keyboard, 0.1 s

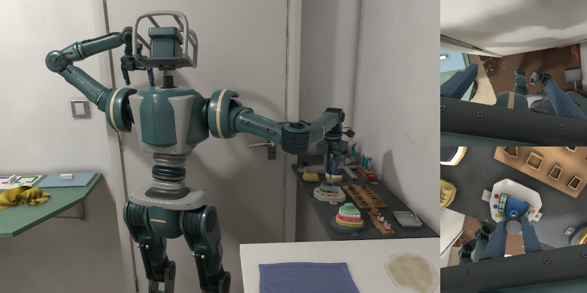R 404 524 1370, -1 100 0, 60 0 -80, 24. L -351 209 1655, 5 95 31, 93 7 -36, 110. Base. Camera 632, -1 29 96, 100 3 0

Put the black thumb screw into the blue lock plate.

R> f2 x24
